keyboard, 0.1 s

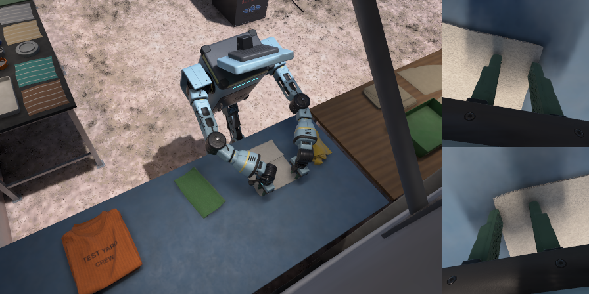R 323 1497 721, 0 100 0, -47 0 88, 32. L 524 1496 829, 0 100 0, 48 0 -88, 32. Base. Camera 2323, 5 83 56, 100 -6 0

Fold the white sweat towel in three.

R> f6 L> f5
